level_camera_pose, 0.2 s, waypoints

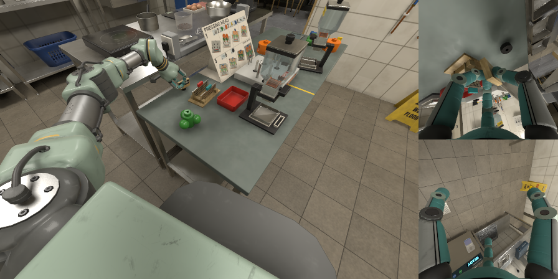R 500 109 97, 35 83 43, 89 -44 12, 142, tips 0 -82 147, 71 41 147, -71 41 147. L -146 475 735, 37 85 38, -72 0 69, 6, tips 0 16 146, 5 -6 144, -6 -6 143. Base. Head 27 52. Camera 562, 0 79 61, 100 0 0
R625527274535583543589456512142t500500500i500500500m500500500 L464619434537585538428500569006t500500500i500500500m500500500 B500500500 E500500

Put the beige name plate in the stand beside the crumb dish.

L464619434537585538428500569000t500481490i484514487m515512489
